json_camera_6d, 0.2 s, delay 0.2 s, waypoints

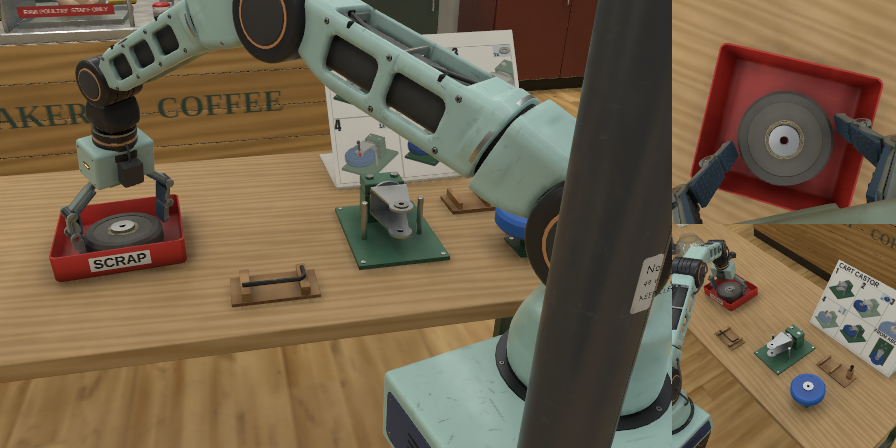R -355 15 1000, -15 77 61, 70 -35 62, 136. Base. Camera 509, -1 -88 -47
{"arm": {"position": [-0.355, 0.015, 1.000], "rotation": [-0.696, -0.526, 0.490, 0.702, -0.352, 0.619], "gripper": 0.136}, "base": [0.000, 0.000, 0.000]}

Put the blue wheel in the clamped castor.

{"arm": {"position": [-0.320, -0.046, 0.967], "rotation": [-0.625, -0.527, 0.575, 0.772, -0.311, 0.554], "gripper": 0.136}, "base": [-0.001, 0.000, 0.000]}
